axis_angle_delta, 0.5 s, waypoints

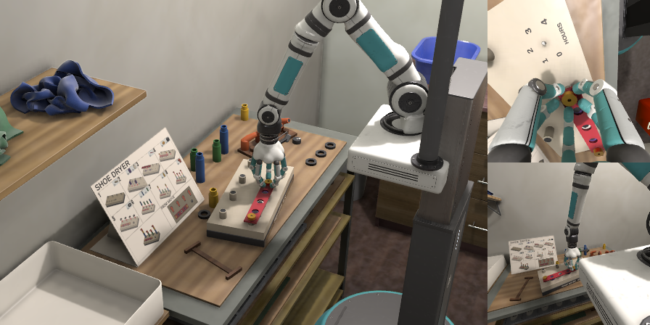R 444 157 99, -1 2 -100, -38 92 2, 34, tips 0 -24 146, 23 -8 147, 15 20 147, -15 20 146, -24 -7 146. Base. Camera -364 1903 1370, 39 -75 -53, -89 -46 0

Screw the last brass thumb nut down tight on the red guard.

position: 0.0 0.0 0.0; rotation: 0.01 -0.01 1.00 59.2; gripper: 3.3; thumb: 0.0 -0.1 0.0; index: 0.0 0.0 0.0; middle: 0.0 0.0 0.0; ring: 0.0 0.0 0.0; little: 0.0 0.0 0.0
